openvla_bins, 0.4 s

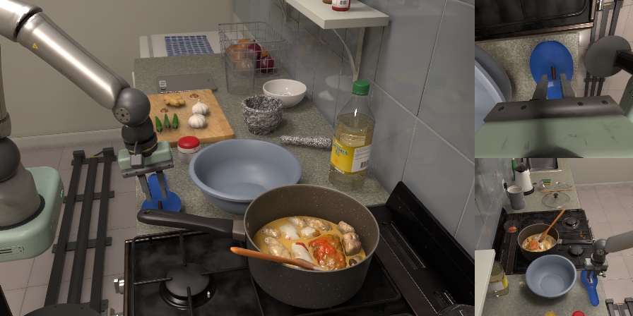R -187 83 1008, 13 84 53, -97 21 -9, 25. Camera 649, 0 -85 -53

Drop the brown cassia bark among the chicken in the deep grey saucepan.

130 142 137 128 128 128 57
